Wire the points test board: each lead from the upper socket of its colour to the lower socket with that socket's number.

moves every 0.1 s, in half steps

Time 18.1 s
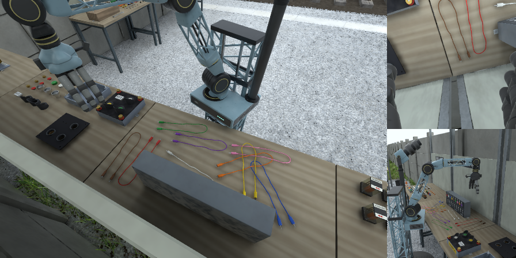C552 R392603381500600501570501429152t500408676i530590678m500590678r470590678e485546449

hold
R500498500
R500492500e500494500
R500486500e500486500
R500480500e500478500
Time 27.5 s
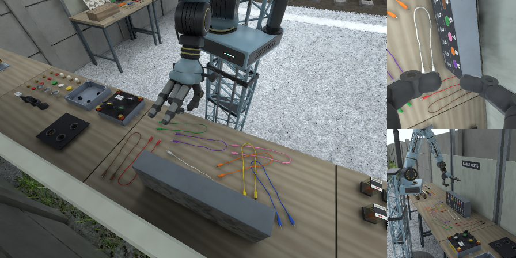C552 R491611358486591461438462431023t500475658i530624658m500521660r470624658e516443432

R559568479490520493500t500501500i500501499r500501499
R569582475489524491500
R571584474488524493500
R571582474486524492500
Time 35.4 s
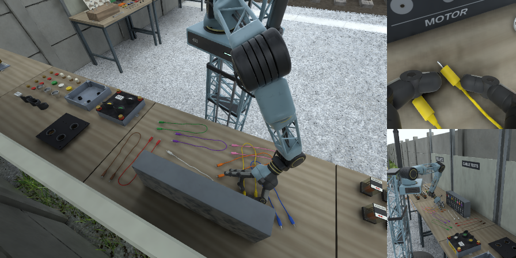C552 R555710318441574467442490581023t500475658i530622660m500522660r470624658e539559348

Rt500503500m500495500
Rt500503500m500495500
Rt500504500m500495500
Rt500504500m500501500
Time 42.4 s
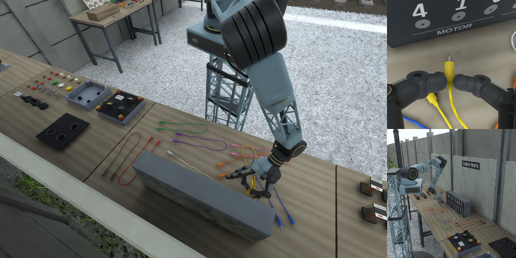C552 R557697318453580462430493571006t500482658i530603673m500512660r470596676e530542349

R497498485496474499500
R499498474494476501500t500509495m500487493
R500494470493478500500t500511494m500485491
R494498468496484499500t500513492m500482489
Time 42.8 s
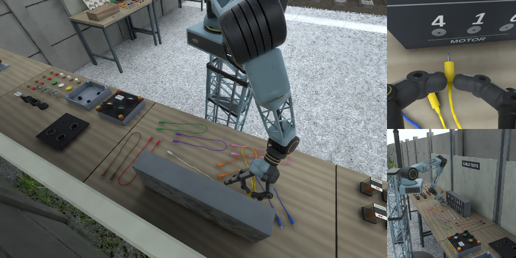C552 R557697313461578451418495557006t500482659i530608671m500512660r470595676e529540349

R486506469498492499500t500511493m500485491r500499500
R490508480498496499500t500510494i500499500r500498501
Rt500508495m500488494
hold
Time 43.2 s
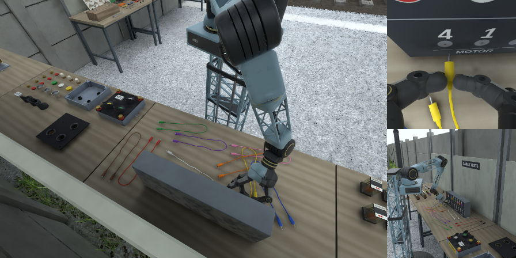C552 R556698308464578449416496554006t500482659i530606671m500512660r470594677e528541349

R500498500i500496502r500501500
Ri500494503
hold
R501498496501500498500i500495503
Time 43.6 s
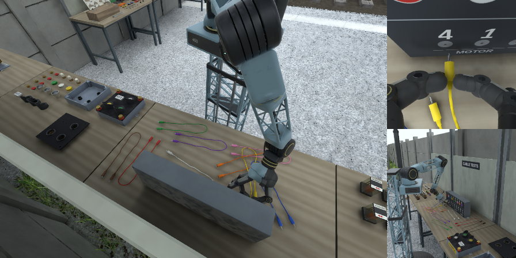C552 R556698308464578449416496554006t500482659i530602673m500512660r470595677e527541349

R499496492501498498500i500495502
R499496489
R500496490501498498500
R500496490i500497501
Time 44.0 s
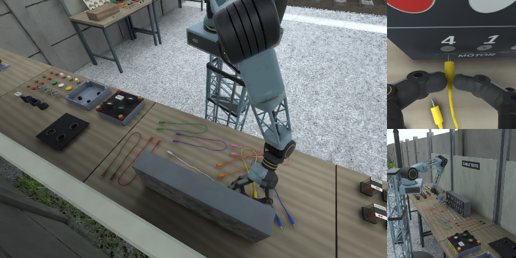C552 R556697306465579449415497553006t500482659i530596675m500512660r470595677e526540350

R497498490
R496500492
R496500495
R496500495500504500500
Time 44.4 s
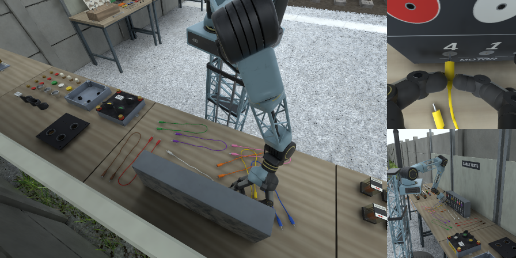C552 R555697304465579449415497553006t500482658i530594676m500512660r470595677e526540350

R496500495500508500500
R496500495m500488493
Rt500510494m500485490r500500499
Rt500512493m500483489
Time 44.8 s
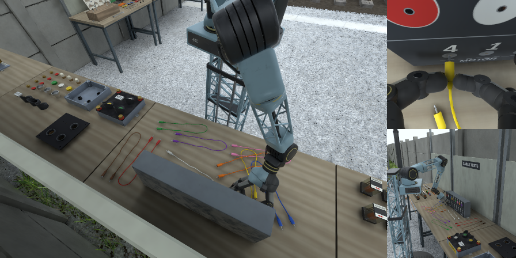C552 R555697304464579450417497555006t500482658i530594676m500512660r470594677e526540350

Rt500513492m500480487
Rt500515491m500477484
R495498496500502500500t500518488m500473480
R493498492500504500500
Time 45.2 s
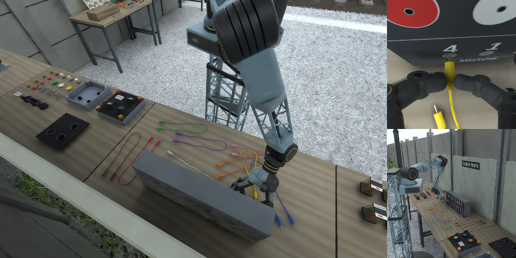C552 R555697304464579451417497556006t500483658i530594676m500512660r470595676e526540350

R492498491t500519488m500472480
R490498490t500517490m500474482
Rt500508496m500487493
Rt500499500m500499500
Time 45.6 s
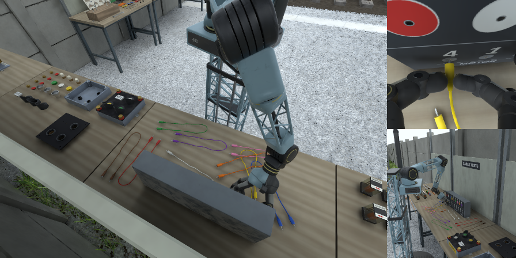C552 R554697302463579451418497557006t500483658i530594676m500512661r470595676e526540350

Rm500501500
Rt500498500
R498500499m500502500
Rt500497500i500502499m500503500r500502499
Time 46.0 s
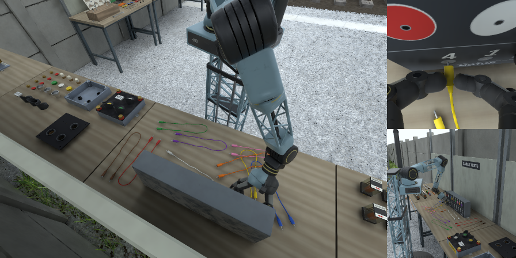C552 R554697302463579451418497557009t500481658i530594676m500513661r470595676e526540350

Rm500504500
Rt500499500i500503499
hold
Ri500501500
R500500503i500508495r500510495
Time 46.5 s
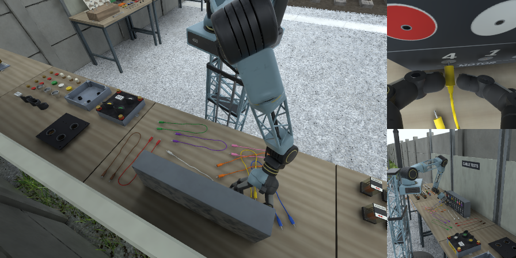C552 R554697302463579451418497557014t500480658i530598675m500517661r470596675e526540350

R502502507i500517490m500501499r500515492
R506506509t500501500r500521487
R509508512i500521485m500498500r500521485
R506510512500498500500t500505500m500495500
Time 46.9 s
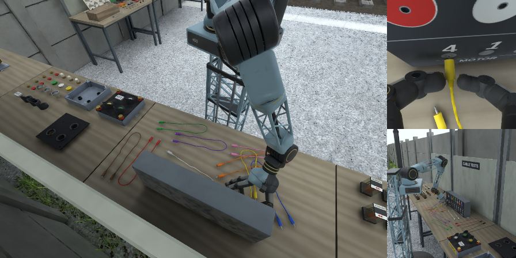C552 R555698304463579451418497557013t500480658i530618662m500517660r470619661e526541349

R504512511t500505500
R502510507t500505500m500495500
Rt500504500m500495500
Rt500504497i500499501m500492496r500499501
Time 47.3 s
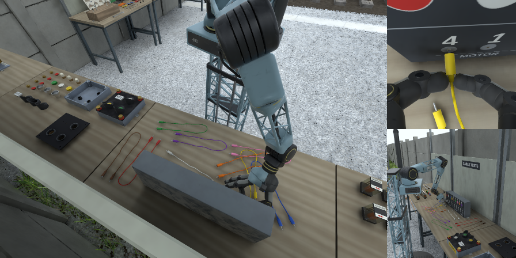C552 R555700305463579451417497556004t500484659i530624657m500512661r470624657e527543349

Rt500511493i500495504m500482489r500496504
R498500499t500518488i500493506m500473481r500493506
Rt500519487i500492506m500473480r500492506
Rt500516490i500492506m500476484r500492506
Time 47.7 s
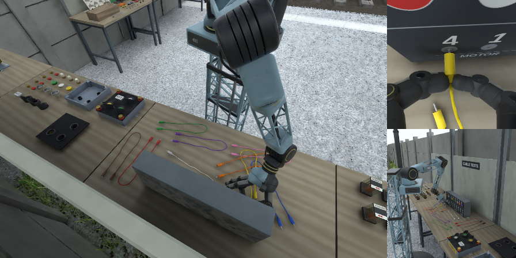C552 R555700305464579451417497556000t500486658i530617663m500509659r470617663e527543349

Rt500514491i500492506m500479486r500492506
R497498498t500516490i500492505m500476484r500492505
R495500494t500518489i500492505m500474482r500492505
R493500490t500518488i500492505m500474481r500492505
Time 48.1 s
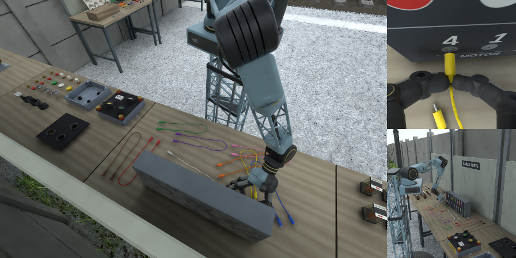C552 R555700305464579451417497556000t500486658i530608669m500510659r470608669e527543349

R490500487i500492505r500492505
R487500485i500492504r500492505
R485500481t500517489i500492504r500491504
R483500479i500493504r500493503
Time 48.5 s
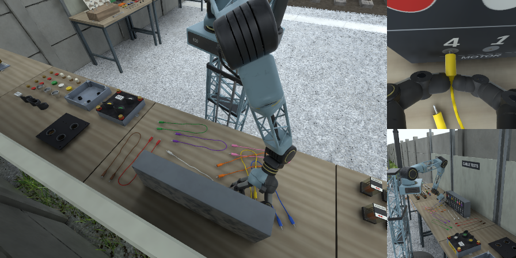C552 R555701304464579451417497555000t500487656i530599674m500510658r470598675e527543349

R481500475
hold
R480498477
hold
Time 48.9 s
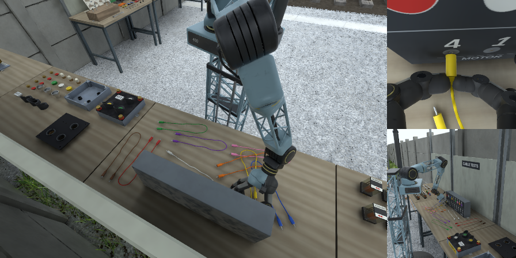C552 R555701303464579451417497555000t500487656i530595676m500510658r470596675e527544349

hold
hold
R487498487t500516491m500474484r500499501
R490496493t500513493i500504498m500478487r500504499
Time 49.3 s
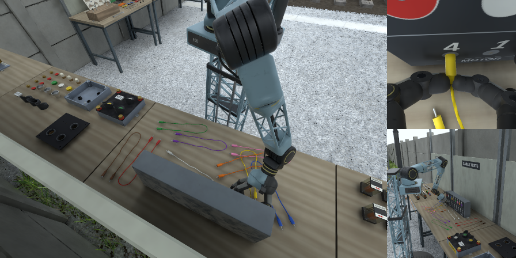C552 R555700303464579450417497555000t500487656i530595676m500510658r470595676e526543349

R492496494t500504497i500516491m500491495r500516491
R492496497t500496501i500520488m500504501r500521487
R494496498t500494501i500524483m500508502r500516490
R497498500t500494501i500516489m500509502r500515490
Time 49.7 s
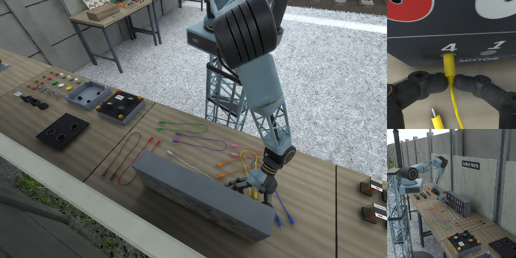C552 R554700303463579451417497556008t500483657i530617663m500514659r470615665e526543349

Ri500511491m500507501r500510492
R502500501t500496501m500502500r500508493
Rt500499501
Rt500501500
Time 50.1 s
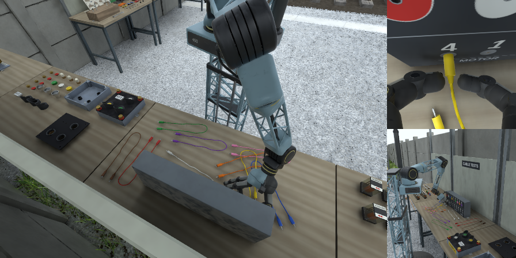C552 R554700303463579451417497556015t500479658i530624657m500518660r470624657e526543349

R502496504m500499500
R507480518499506502500
R514464538500514503500
R511468564499522504500
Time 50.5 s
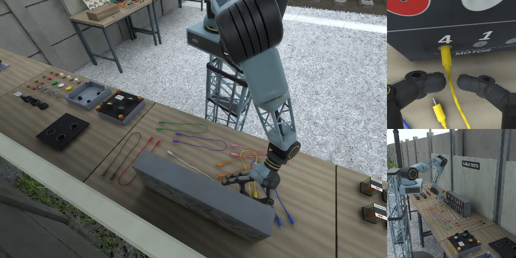C552 R556695309459578453421496562013t500481657i530624657m500517660r470625657e528540349

R501482584501530506500t500498500m500502500
R481498594501536506500t500495500m500505500
R465508594500536507500
R452512592501536508500
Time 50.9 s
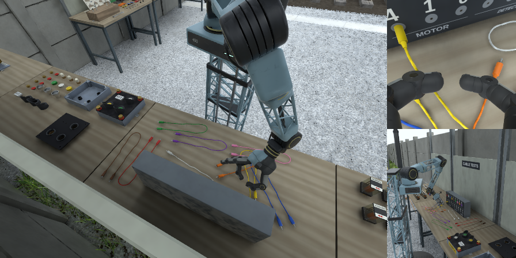C552 R551695328446576464439494579021t500477658i530624657m500521660r470625656e530541349

R446512587502534507500
R444516573502532507500
R448522561502530507500
R464532540502524504500
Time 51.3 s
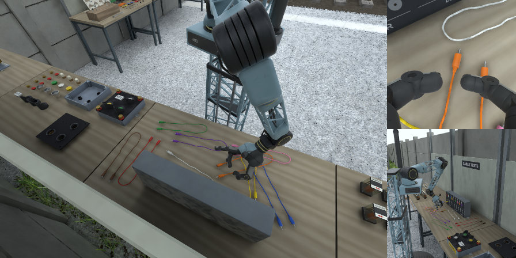C552 R540698343437574478458491590023t500476657i530624657m500522660r470625656e527546349

R480536523502516504500
R491524511500510503500
R498508503
hold
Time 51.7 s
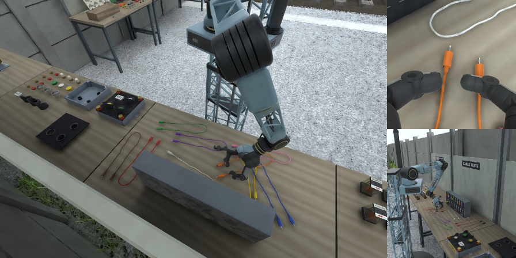C552 R538703345435573482464491593023t500476657i530624657m500522660r470625656e526551348

hold
R490506493
R480512487500498500500
R472516484
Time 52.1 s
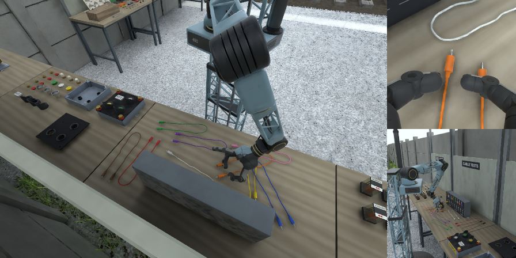C552 R536704343435573481463491592023t500476657i530624657m500522660r470625656e525552348

R475516486501498498500
R485510493
R494502498500498500500
hold
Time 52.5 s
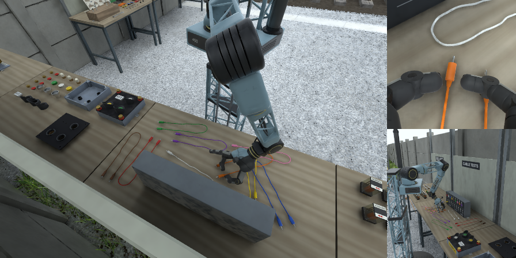C552 R533706342435574481462490592023t500476657i530624657m500522660r470625656e523553348

hold
R498500499
R497504498
R494506498
